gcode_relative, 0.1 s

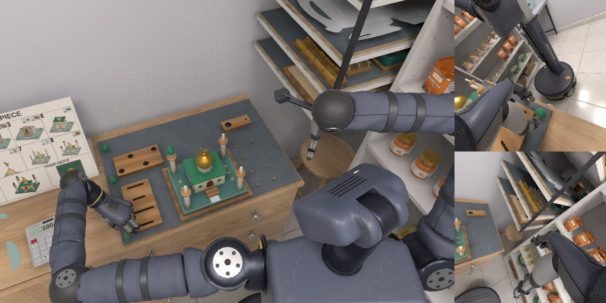R 330 0 444, 0 0 -100, 87 -50 0, 96, tips 15 -12 123, 21 106 124, 4 106 125, -13 107 122, -28 104 102. L 277 533 73, -3 -5 -100, 32 95 -5, 34, tips 15 -23 124, 24 -71 125, 6 -71 125, -10 -40 66, -21 -39 59. Base. Camera -198 250 1077, 61 -4 -79, -3 -100 2

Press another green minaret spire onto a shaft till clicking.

T2 G91 G1 X0.3 Y-0.7 Z-8.3 A0.0 B0.0 C0.0 S33.5
